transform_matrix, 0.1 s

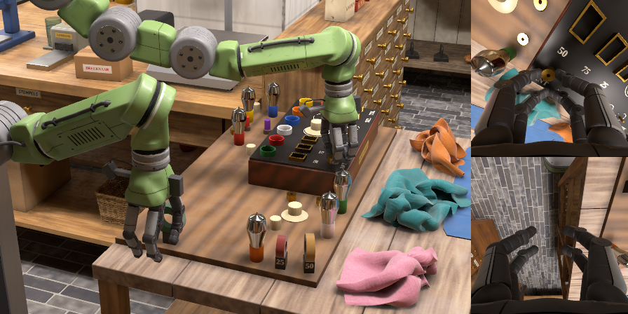R 503 -180 152, 0 0 -100, 0 100 0, 40, tips 18 -28 146, 18 28 146, -18 28 146, -18 -28 146. L 672 374 104, 6 3 -100, -59 81 -1, 15, tips 18 13 146, 18 -18 146, -18 -5 146, -18 5 147. Base. Camera 1036 -1121 821, -34 84 -43, 93 38 0
right matrix: -1.000 0.000 -0.001 0.503 0.000 1.000 0.000 -0.180 0.001 0.000 -1.000 0.152; gripper: 0.040; thumb: 0.018 -0.028 0.146; index: 0.018 0.028 0.146; middle: -0.018 0.028 0.146; ring: -0.018 -0.028 0.146
left matrix: -0.804 -0.591 0.063 0.672 -0.591 0.806 0.034 0.374 -0.071 -0.010 -0.997 0.104; gripper: 0.015; thumb: 0.018 0.013 0.146; index: 0.018 -0.018 0.146; middle: -0.018 -0.005 0.146; ring: -0.018 0.005 0.147
base: 0.000 0.000 0.000

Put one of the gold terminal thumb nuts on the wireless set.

right index: 0.018 0.028 0.147; middle: -0.018 0.028 0.147; ring: -0.018 -0.028 0.147
left matrix: -0.990 -0.119 0.069 0.677 -0.119 0.993 0.004 0.366 -0.069 -0.004 -0.998 0.103; gripper: 0.001; thumb: 0.018 0.004 0.143; index: 0.018 -0.004 0.141; middle: -0.018 0.011 0.139; ring: -0.018 -0.011 0.139
